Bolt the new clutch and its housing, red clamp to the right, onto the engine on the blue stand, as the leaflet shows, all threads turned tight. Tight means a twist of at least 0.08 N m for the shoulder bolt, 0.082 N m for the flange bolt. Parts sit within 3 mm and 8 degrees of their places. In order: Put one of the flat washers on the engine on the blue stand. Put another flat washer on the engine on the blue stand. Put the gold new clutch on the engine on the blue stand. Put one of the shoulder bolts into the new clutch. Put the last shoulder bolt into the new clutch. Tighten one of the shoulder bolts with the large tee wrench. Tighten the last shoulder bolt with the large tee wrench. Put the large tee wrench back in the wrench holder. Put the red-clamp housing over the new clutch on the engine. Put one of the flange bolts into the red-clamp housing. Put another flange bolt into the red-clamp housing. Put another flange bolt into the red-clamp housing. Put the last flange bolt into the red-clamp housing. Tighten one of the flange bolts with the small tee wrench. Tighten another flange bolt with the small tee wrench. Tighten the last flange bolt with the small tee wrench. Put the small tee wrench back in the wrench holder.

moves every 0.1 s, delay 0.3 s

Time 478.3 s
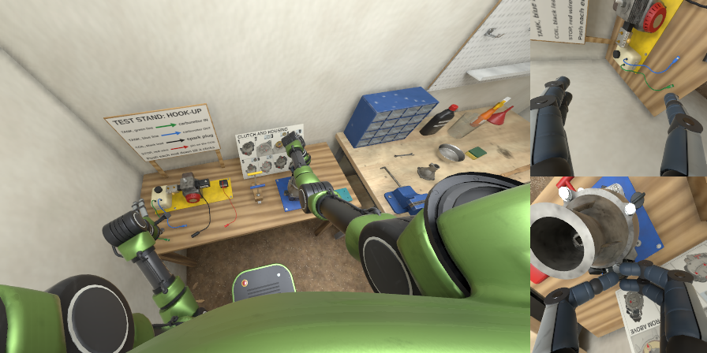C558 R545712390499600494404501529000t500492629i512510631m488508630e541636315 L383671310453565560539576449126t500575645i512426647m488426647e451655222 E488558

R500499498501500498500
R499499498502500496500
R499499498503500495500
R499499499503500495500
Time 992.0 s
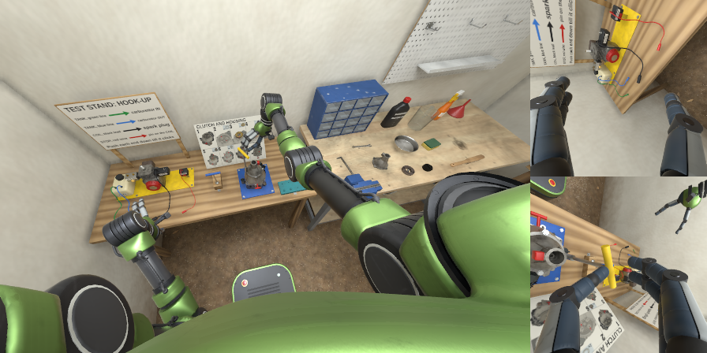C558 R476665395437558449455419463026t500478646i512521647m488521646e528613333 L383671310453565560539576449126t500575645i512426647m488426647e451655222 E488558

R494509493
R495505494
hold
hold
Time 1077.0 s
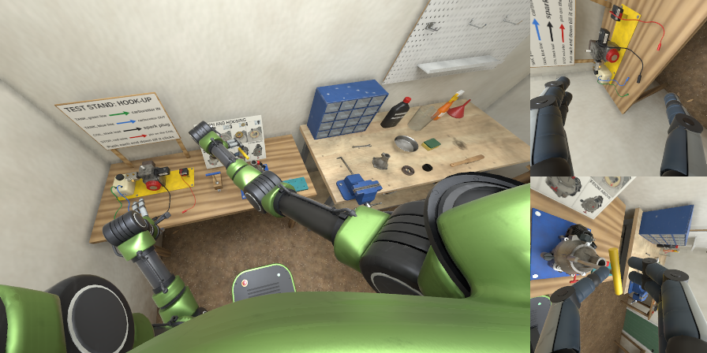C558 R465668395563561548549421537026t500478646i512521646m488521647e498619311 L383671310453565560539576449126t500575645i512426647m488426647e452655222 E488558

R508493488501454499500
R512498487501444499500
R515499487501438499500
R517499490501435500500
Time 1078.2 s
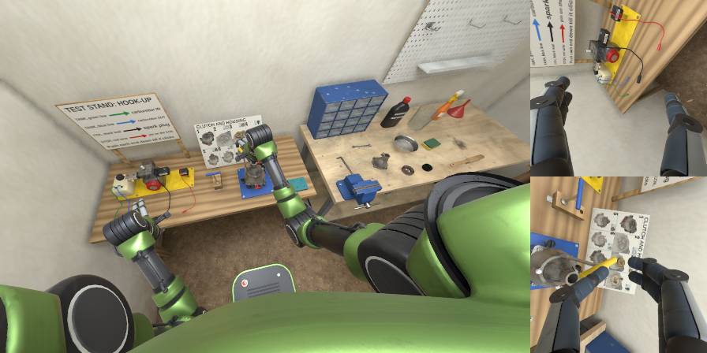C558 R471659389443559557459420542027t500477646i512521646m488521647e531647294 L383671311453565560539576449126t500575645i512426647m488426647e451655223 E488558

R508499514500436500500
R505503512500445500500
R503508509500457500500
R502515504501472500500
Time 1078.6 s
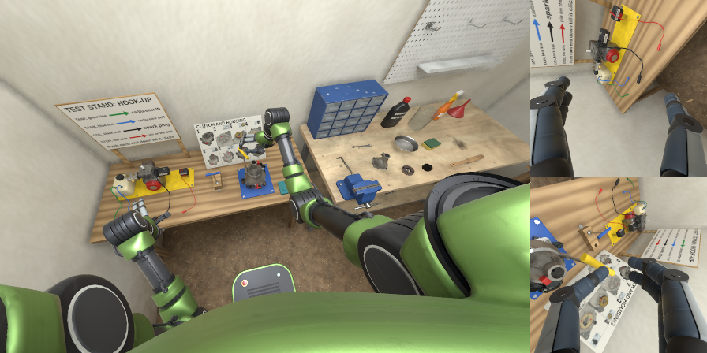C558 R475660392419559500441419501027t500477646i512521646m488521647e533637312 L383671310453565560539576449126t500575645i512426647m488426647e451655222 E488558

R501519501501483500500
R501521498501491500500
R499520498501495500500
R496518496501497499500
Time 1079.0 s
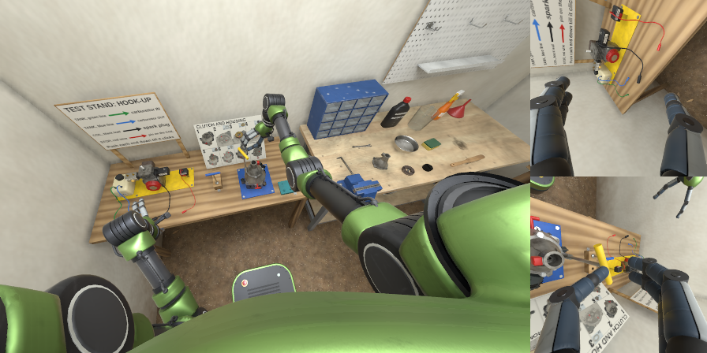C558 R476662394431558457450419470027t500477646i512521646m488521647e530619329 L383671310453565560539576449126t500575645i512426647m488426647e451655221 E488558

R493515494
R493511493
R494508494500500500500
hold
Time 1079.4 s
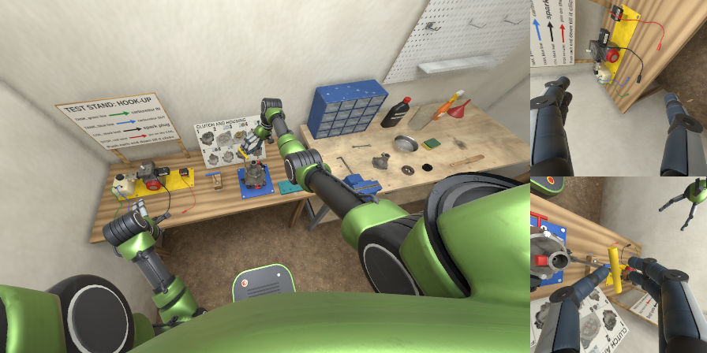C558 R476669394435558452453419465027t500477646i512521646m488521647e528615332 L383671310453565560539576449126t500575645i512426647m488426647e451655222 E488558

R499501497
hold
R501499498
hold
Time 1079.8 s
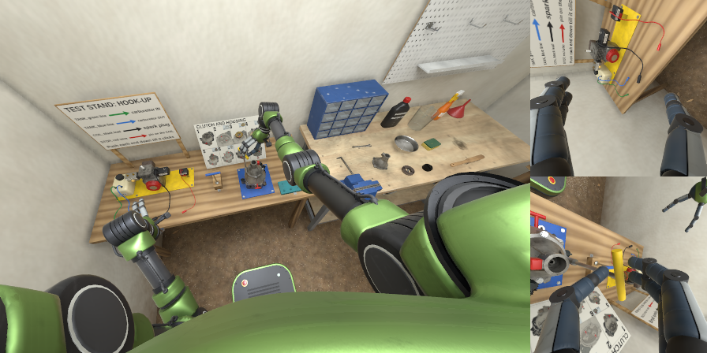C558 R474673393436559451453419465027t500477646i512521646m488521647e527615331 L383671310453565560539576449126t500575645i512426647m488426647e451655222 E488558

hold
Rt500506500i500496501m500495500
hold
Rt500506500i500495500m500495500
Rt500506500i500494500m500494500
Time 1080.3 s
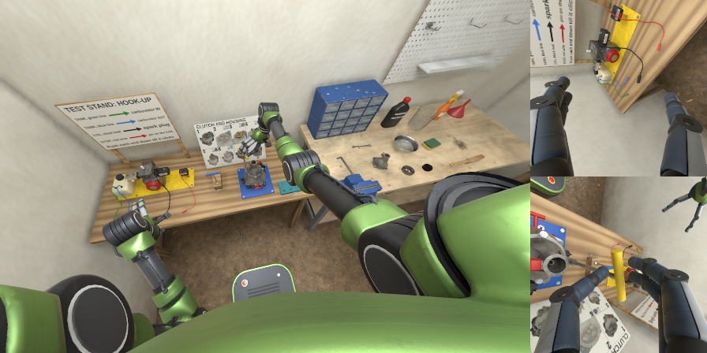C558 R474673393435559451453419465027t500477646i512521646m488521647e527615331 L383671310453565560539576449126t500575645i512426647m488426647e451655222 E488558

Rt500506500i500494500m500495500
Rt500506500i500494500m500494500
Rt500502499i500498499m500498499
Rt500511495i500491496m500491496
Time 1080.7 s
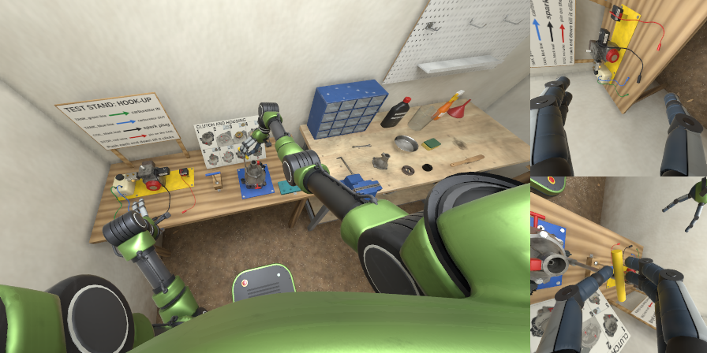C558 R474673393435559451453419465013t500485646i512515647m488515647e527615331 L383671310453565560539576449126t500575645i512426647m488426647e451655222 E488558

Rt500521488i500483492m500483492
Rt500528483i500478489m500477489
R500499498500505500500t500527484
R500499496500513500500t500526485
R500499494500519500500
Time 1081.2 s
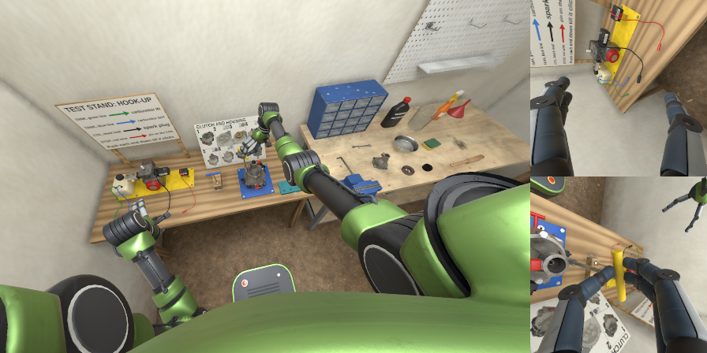C558 R474673393435559451453419465009t500488645i512513647m488513647e527615331 L383671310453565560539576449126t500575645i512426647m488426647e451655222 E488558

R500499494500521500500
R500499495500516500500
R501499497500509500500
R501499498500504500500
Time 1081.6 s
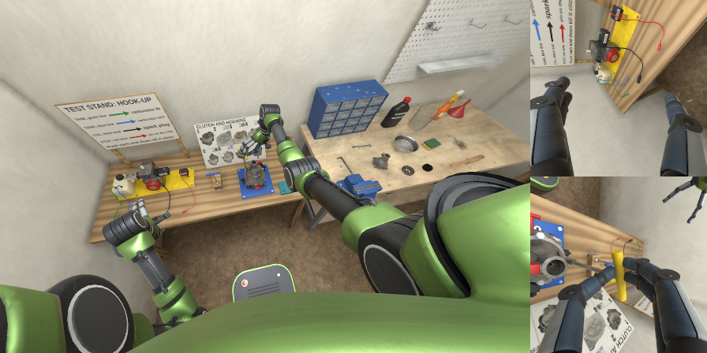C558 R473673392430559459449419470007t500489645i512513646m488513647e529622327 L383671310453565560539576449126t500575645i512426647m488426647e451655222 E488558

hold
hold
hold
hold
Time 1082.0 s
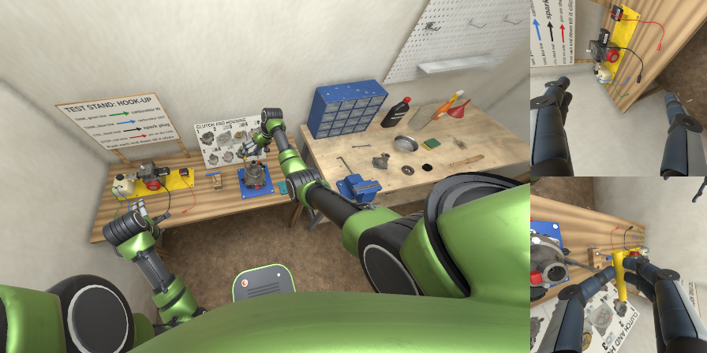C558 R473673392425559469446419478007t500489645i512513646m488513647e530628322 L383671310453565560539576449126t500575645i512426647m488426647e451655222 E488558

hold
R500500498
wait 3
R501500498500502500500
R501500498500505500500
R501501498500510501500
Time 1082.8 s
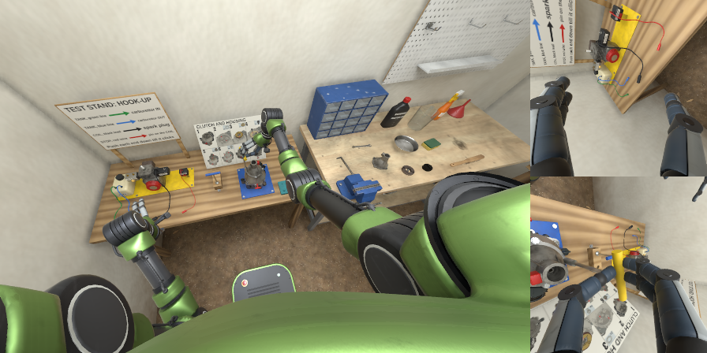C558 R473673392425559470446419478007t500489645i512513646m488513647e530628322 L383671310453565560539576449126t500575645i512426647m488426647e451655222 E488558

R501501498500514501500
R500502497500517501500
R500501497499517500500
R499501496499517500500
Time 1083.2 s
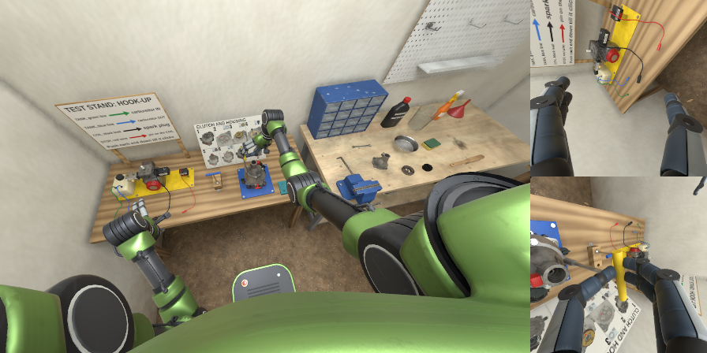C558 R473673392423558475445419481007t500489645i512513646m488513647e531630320 L383671310453565560539576449126t500575645i512426647m488426647e451655222 E488558

R499501497500517499500
R499501497500518500500t500525486m500476488
R498501497500518500500
R498501496500517500500
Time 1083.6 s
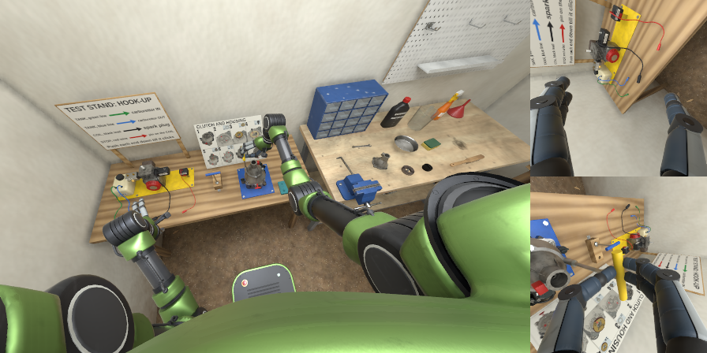C558 R472673391419558492442418494007t500489644i512513646m488514647e533636313 L383671310453565560539576449126t500575645i512426647m488426647e451655222 E488558

R498501497500516500500
R499501497499514500500
R499501498499513500500
R499501498500512500500
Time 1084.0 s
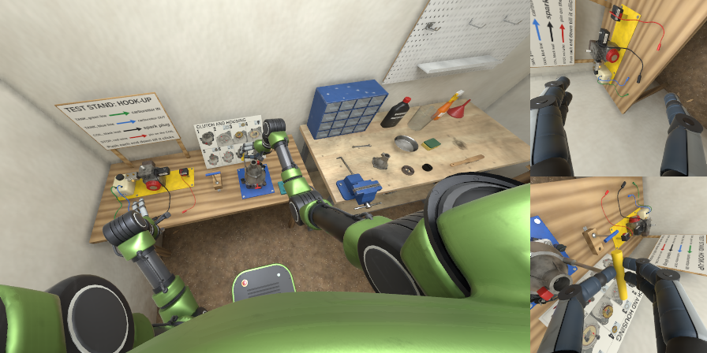C558 R471673391419558506442418504007t500489645i512513646m488514647e533640308 L383671310453565560539576449126t500575645i512426647m488426647e451655222 E488558

R499501498500511500500
R499501497500511500500
R499501498500510500500
R499501498500509500500
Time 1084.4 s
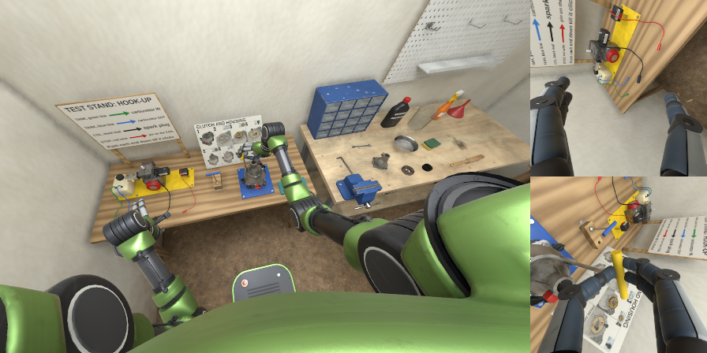C558 R471673391420558518444418512007t500489645i512512646m488514647e534643303 L383671310453565560539576449126t500575645i512426647m488426647e451655222 E488558

R500501499499507500500
hold
R500501499
hold
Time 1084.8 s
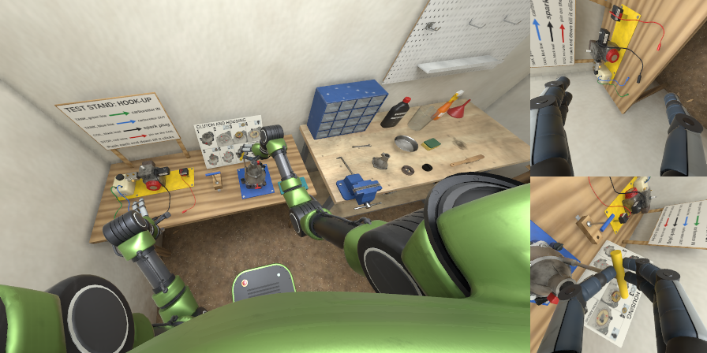C558 R471673391423557527445418518007t500489645i512512646m488514647e534644300 L383671311453565560539576449126t500575645i512426647m488426647e451655222 E488558

R500501499500501500500
hold
Rt500524487i500480491m500474487
Rt500513494i500489496m500486494
Rt500501500i500499500m500499500
Rt500499500i500501500m500501500
Rt500497500i500502500m500502500
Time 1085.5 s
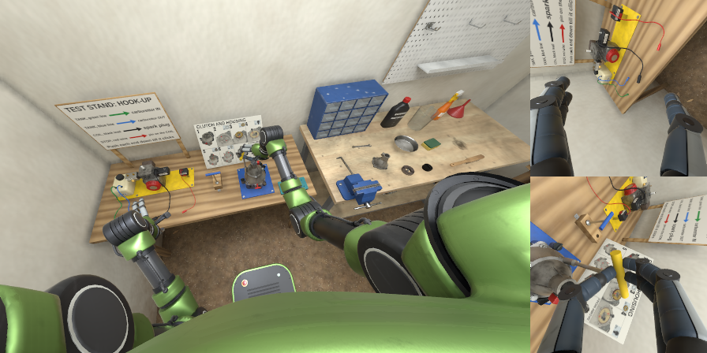C558 R471673391423557528446418519007t500489645i512512646m488514647e534645299 L383671311453565560539576449126t500575645i512426647m488426647e451655222 E488558

Rt500496499i500503499m500502499
Rt500493500i500505500m500503499
Ri500504500m500503499
Rt500496501m500502500
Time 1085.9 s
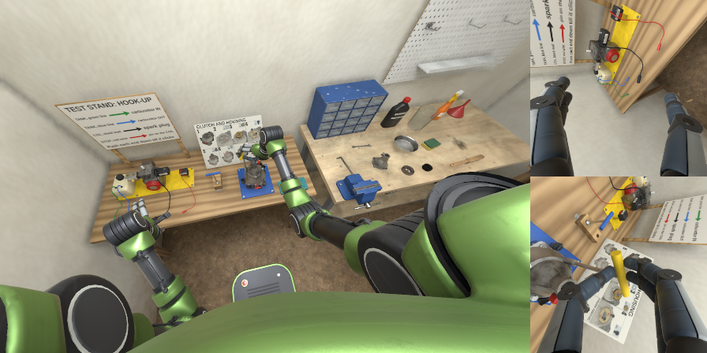C558 R471673391423557528446418520012t500487645i512515646m488517648e534645299 L383671310453565560539576449126t500575645i512426647m488426647e451655222 E488558

hold
hold
Rt500499500m500499500
hold
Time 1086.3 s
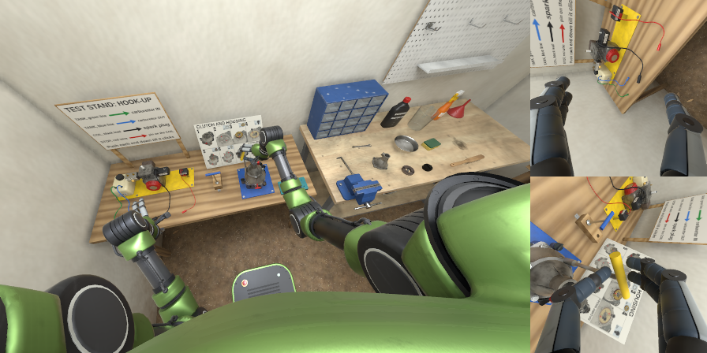C558 R471674391423558528446418520022t500480645i512519646m488520647e534645299 L383671310453565560539576449126t500575645i512426647m488426647e451655222 E488558

hold
R501499499500499500500
R501499499500498499500
R501499499500495499500
R501498500500492498500
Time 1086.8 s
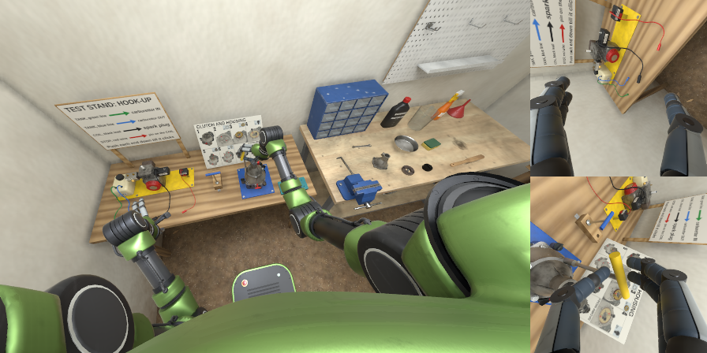C558 R471674391423558528446418520023t500479645i512519646m488519647e534645299 L383671310453565560539576449126t500575645i512426647m488426647e451655222 E488558

R502498501499489498500
R502498501499488498500
R502498501500489499500
R502499500500491499500
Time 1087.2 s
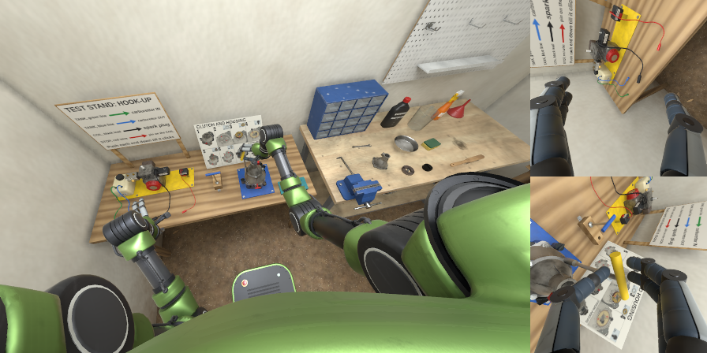C558 R471673391423559523444419517023t500479645i512519646m488519647e533644301 L383671310453565560539576449126t500575645i512426647m488426647e451655222 E488558

hold
R501498499500497500500
hold
hold
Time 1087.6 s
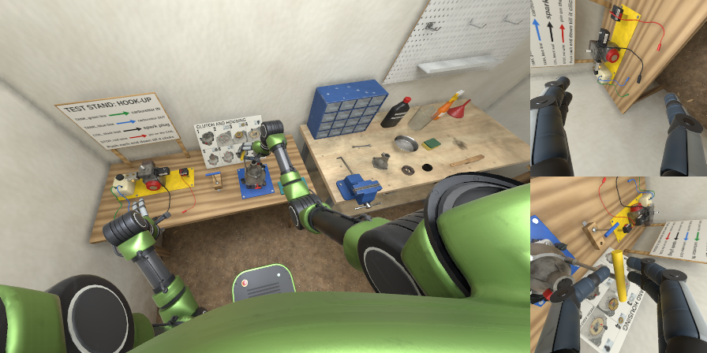C558 R471673391421560513441420510023t500479645i512519646m488519647e533641305 L383671310453565560539576449126t500575645i512426647m488426647e451655222 E488558

hold
hold
hold
R500500499
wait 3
R501499500
hold
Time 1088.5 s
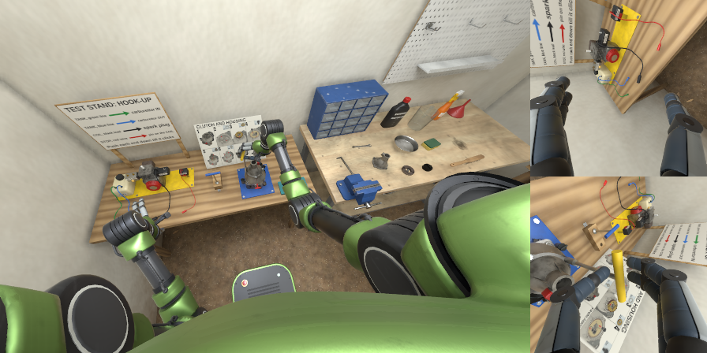C558 R471673391421560512441420509023t500479645i512519646m488519647e533641306 L383671310453565560539576449126t500575645i512426647m488426647e451655222 E488558

hold
R501499499
hold
hold
R501498498
R501498497500500499500
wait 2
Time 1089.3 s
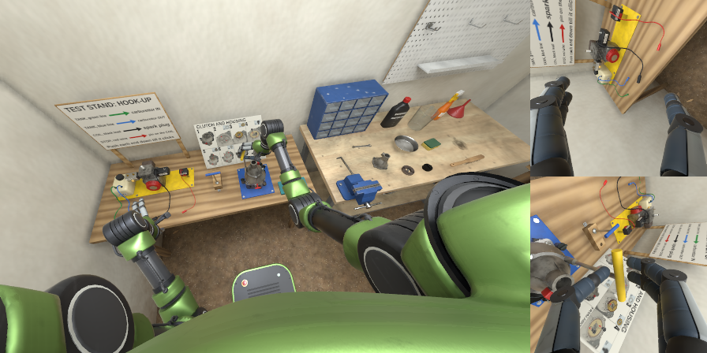C558 R471673391421560512441420509023t500479645i512519646m488519647e533641306 L383671310453565560539576449126t500575645i512426647m488426647e451655222 E488558

hold
R500500499500500501500
hold
hold
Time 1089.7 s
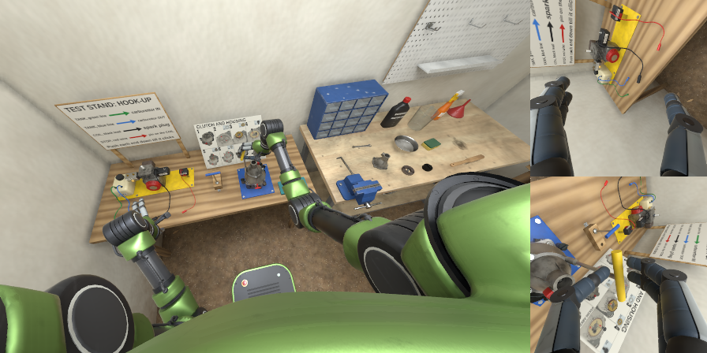C558 R471673391422561512440421509023t500479645i512519646m488519647e533641306 L383671310453565560539576449126t500575645i512426647m488426647e451655222 E488558

hold
Rt500504500i500497500m500496500
Ri500496500m500495500
Rt500504500m500495500
Rt500504500i500496500m500495500
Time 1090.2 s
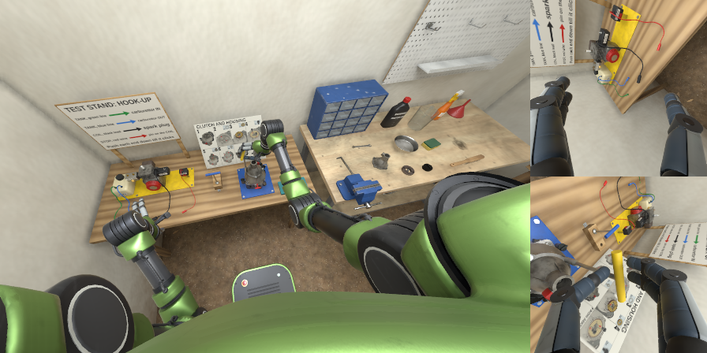C558 R471673391421560512441420509023t500479645i512519646m488519647e533641305 L383671310453565560539576449126t500575645i512426647m488426647e451655222 E488558

Rt500504500i500496500m500495500
Rt500504500i500496500m500495500
Rt500499500i500496500m500500499
Rt500505498i500497499m500495498
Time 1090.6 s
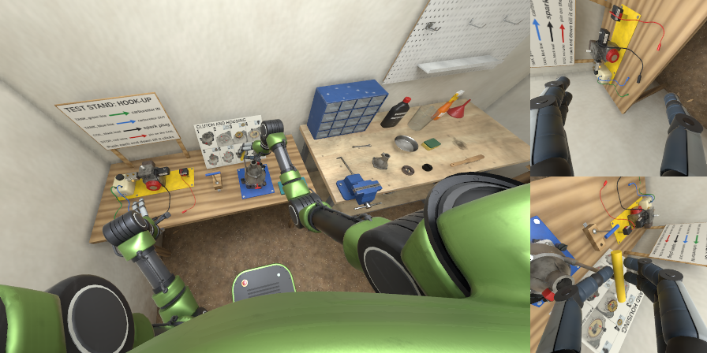C558 R471673391421560512441420509013t500484645i512515646m488514647e533641305 L383671310453565560539576449126t500575645i512426647m488426647e451655222 E488558

Rt500516492i500489495m500487494
Rt500525487i500482492m500479491
Rt500527485i500481490m500478489
Rt500525486i500481491
Rm500479490
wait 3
R501498499
R501496499
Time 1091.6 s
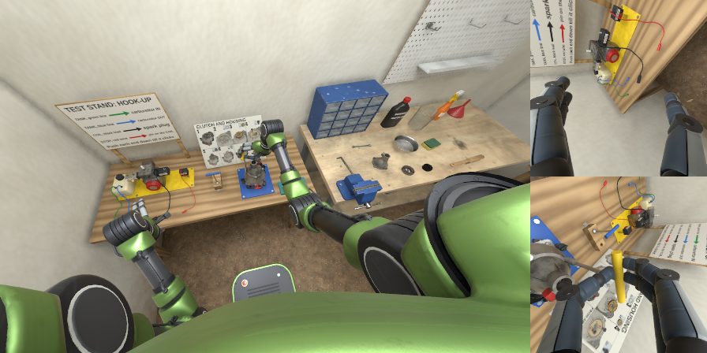C558 R471673391421560512441420509008t500487644i512512646m488512646e533641305 L383671310453565560539576449126t500575645i512426647m488426647e451655222 E488558

R501491499
R500487499
R500484499
R500483499
R501487499
hold
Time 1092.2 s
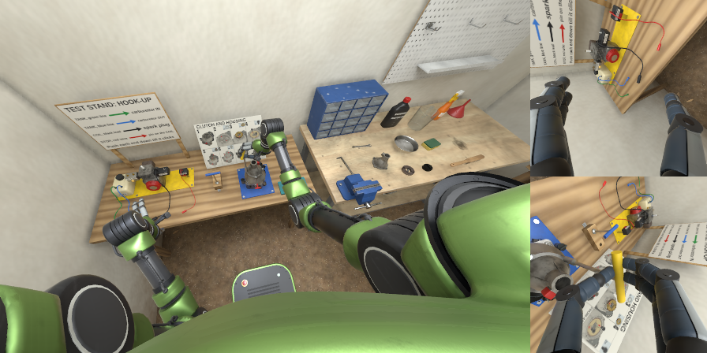C558 R471671391421560512441420509008t500487644i512512646m488512646e533641306 L383671310453565560539576449126t500575645i512426647m488426647e451655222 E488558

hold
hold
hold
B502503500
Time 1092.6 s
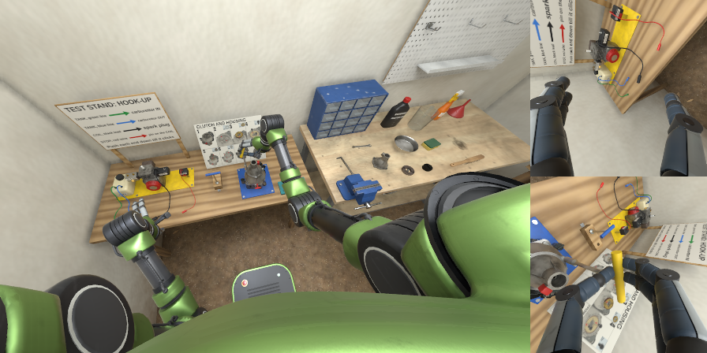C558 R471667391421560512440420509008t500487644i512512646m488512646e532640307 L383671310453565560539576449126t500575645i512426647m488426647e451655222 E488558

B506513500
B512526500
B517539500
B521548500
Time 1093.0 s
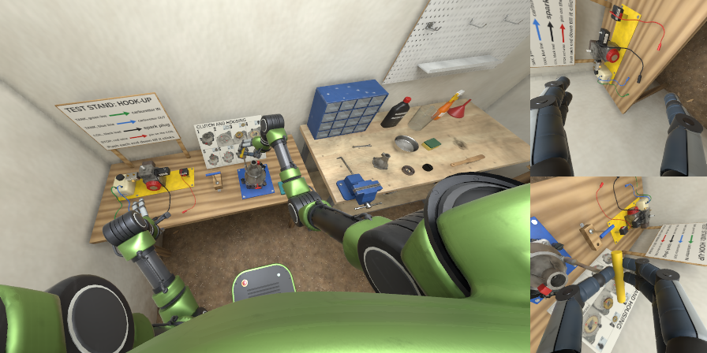C558 R471666391421560512441420509008t500487644i512512646m488512646e532640307 L383671310453564560539576449126t500575645i512426647m488426647e451655222 E488558

B524554501
Rt500524487i500480490 B524554501
B523550500
B519542500
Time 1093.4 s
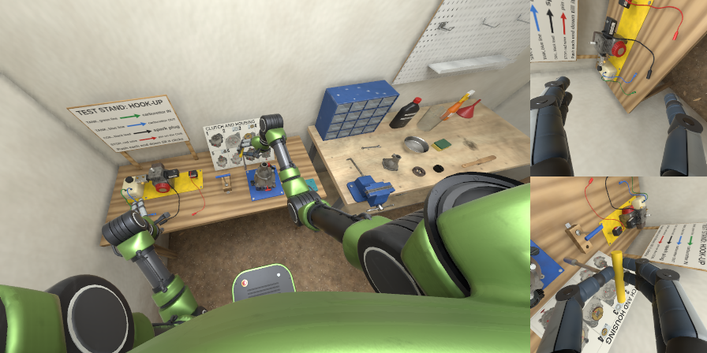C558 R470667391421560512441420509008t500487644i512512646m488512646e534640306 L382671311453565560539576449126t500575645i512426647m488426647e452655222 E488558

B514531500
B508518500
hold
hold
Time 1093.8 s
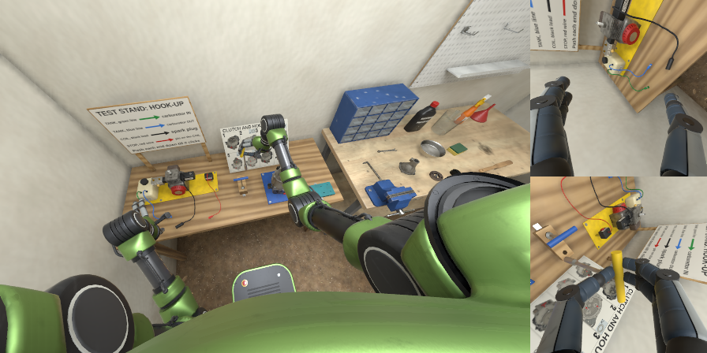C558 R473667391421561512440420509008t500487644i512512646m488512646e535640306 L385672310454565560540576449126t500575645i512426647m488426647e454655221 E488558

hold
hold
hold
hold
